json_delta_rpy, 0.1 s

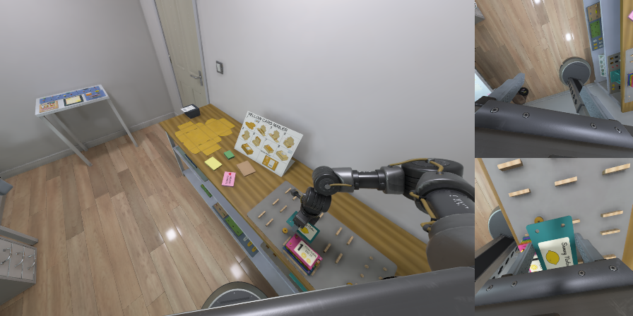R 376 -321 114, 1 0 -100, 57 -82 1, 77. L 349 468 570, 0 0 -100, 0 -100 0, 110. Base. Head -7 46. Camera 130 -10 820, 69 -9 -72, -12 -99 0

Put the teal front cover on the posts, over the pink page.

{"right": {"position": {"x": -19.5, "y": 4.8, "z": -0.4}, "rotation": {"roll": 0.0, "pitch": 0.1, "yaw": -0.3}, "grip": 0.69}}
